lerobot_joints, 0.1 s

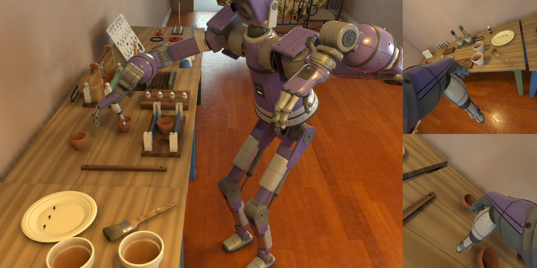R joints 84 44 -60 97 33 -89 74, 593 -244 913, -1 1 -100, 86 -51 -1, 88, tips 15 -5 125, 22 99 126, 4 98 126, -13 99 122. L joints 91 113 -35 116 106 -77 12, 342 442 1192, 0 0 -100, -100 0 0, 96, tips 15 12 123, 21 -106 124, 4 -106 125, -13 -107 122. Torso joints 432. Base. Camera 1021 1018 1663, -48 -70 -53, -83 56 1
{"right_j1.pos": 83.7, "right_j2.pos": 43.8, "right_j3.pos": -60.4, "right_j4.pos": 96.9, "right_j5.pos": 33.0, "right_j6.pos": -88.5, "right_j7.pos": 74.0, "right_grip.pos": 92, "right_thumb_x.pos": 15.4, "right_thumb_y.pos": -5.2, "right_thumb_z.pos": 124.8, "right_index_x.pos": 21.5, "right_index_y.pos": 98.8, "right_index_z.pos": 126.0, "right_middle_x.pos": 4.0, "right_middle_y.pos": 97.9, "right_middle_z.pos": 125.6, "right_ring_x.pos": -12.6, "right_ring_y.pos": 98.6, "right_ring_z.pos": 122.0, "left_j1.pos": 90.9, "left_j2.pos": 112.6, "left_j3.pos": -35.0, "left_j4.pos": 115.5, "left_j5.pos": 106.2, "left_j6.pos": -77.4, "left_j7.pos": 11.7, "left_grip.pos": 100, "left_thumb_x.pos": 15.1, "left_thumb_y.pos": 12.0, "left_thumb_z.pos": 123.1, "left_index_x.pos": 21.1, "left_index_y.pos": -105.7, "left_index_z.pos": 124.2, "left_middle_x.pos": 4.0, "left_middle_y.pos": -106.2, "left_middle_z.pos": 125.3, "left_ring_x.pos": -12.5, "left_ring_y.pos": -106.9, "left_ring_z.pos": 121.5, "t1.pos": 432.1, "forward.pos": 0.0, "left.pos": 0.0, "turn_left.pos": 0.0}

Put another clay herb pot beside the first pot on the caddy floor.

{"right_j1.pos": 86.3, "right_j2.pos": 41.2, "right_j3.pos": -61.0, "right_j4.pos": 82.5, "right_j5.pos": 34.4, "right_j6.pos": -78.0, "right_j7.pos": 64.4, "right_grip.pos": 92, "right_thumb_x.pos": 15.4, "right_thumb_y.pos": -5.1, "right_thumb_z.pos": 124.8, "right_index_x.pos": 21.5, "right_index_y.pos": 98.7, "right_index_z.pos": 126.0, "right_middle_x.pos": 4.1, "right_middle_y.pos": 98.1, "right_middle_z.pos": 125.6, "right_ring_x.pos": -12.5, "right_ring_y.pos": 98.7, "right_ring_z.pos": 122.0, "left_j1.pos": 90.9, "left_j2.pos": 112.6, "left_j3.pos": -35.2, "left_j4.pos": 115.5, "left_j5.pos": 106.2, "left_j6.pos": -77.3, "left_j7.pos": 11.7, "left_grip.pos": 100, "left_thumb_x.pos": 15.1, "left_thumb_y.pos": 12.0, "left_thumb_z.pos": 123.1, "left_index_x.pos": 21.1, "left_index_y.pos": -105.7, "left_index_z.pos": 124.2, "left_middle_x.pos": 4.0, "left_middle_y.pos": -106.2, "left_middle_z.pos": 125.3, "left_ring_x.pos": -12.5, "left_ring_y.pos": -106.9, "left_ring_z.pos": 121.5, "t1.pos": 432.6, "forward.pos": 0.0, "left.pos": 0.0, "turn_left.pos": 0.0}
